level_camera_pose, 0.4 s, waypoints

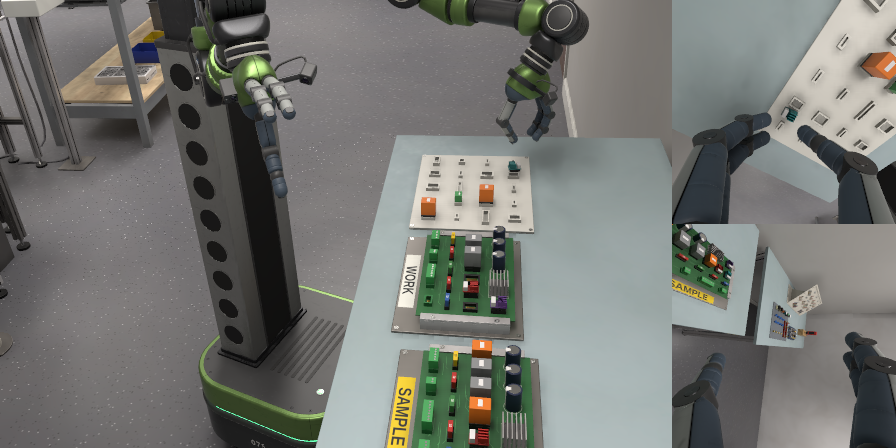R -104 413 812, 27 41 -87, 12 -91 -39, 126, tips 0 -75 146, 12 74 147, -12 74 147. L 333 690 1358, 1 100 8, -95 3 -30, 28, tips 0 23 145, 12 -22 146, -12 -22 147. Base. Camera 787, -4 54 84, 100 8 0
R474603453527541413512409461126t500500500i500500500m500500500 L583673589501600508405503470028t500500500i500500500m500500500 B500500500

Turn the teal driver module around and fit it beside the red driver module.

L580687594495599512403499474028
